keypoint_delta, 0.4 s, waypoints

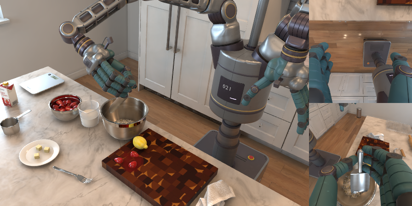R -84 618 1050, 77 50 -40, -40 -10 -91, 14, tips 0 -23 232, 37 18 234, 0 19 235, -37 16 234. L 508 632 915, 0 100 0, -77 0 64, 202, tips 0 120 232, 37 -117 234, 0 -117 234, -37 -117 234. Camera 900, 3 56 83, 100 -5 0

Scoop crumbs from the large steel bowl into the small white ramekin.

R501551491502484482513487508t500528487i500485494m500483494r500486494 L499500500
